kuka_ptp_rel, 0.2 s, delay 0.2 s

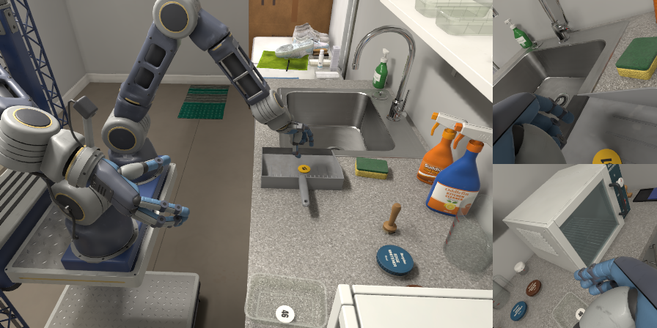R joints 19 -36 -31 140 45 34 19, 450 -296 343, 79 52 -32, 41 -84 -37, 81, tips 13 -10 103, 18 89 104, 3 90 105, -11 90 102. L joints 4 25 4 120 86 -22 -32, 723 187 81, 28 -19 -94, -56 -83 0, 43, tips 13 -3 98, 12 -81 102, 5 -37 62, -8 -34 55. Torso joints 551. Camera 586 -703 702, -4 79 -61, 100 5 0

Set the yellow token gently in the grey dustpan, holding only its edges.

L: PTP_REL {A1 0.63, A2 -4.78, A3 0.87, A4 3.19, A5 4.26, A6 -0.31, A7 -4.16}
L: GRIP(60.5)
L: SET_index({index_x 0.1, index_y -1.1, index_z -0.5})
